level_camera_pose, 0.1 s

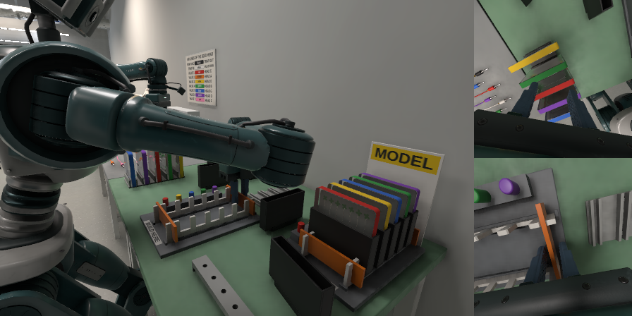R 11 316 647, 1 100 0, 83 -1 56, 22. L -287 146 904, 0 100 0, -11 0 -99, 50. Base. Camera 358, 0 28 96, 100 -1 0
R503579412501600500583499556022 L428536476500600500489500401050 B500500500

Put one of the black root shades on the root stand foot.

L429536476
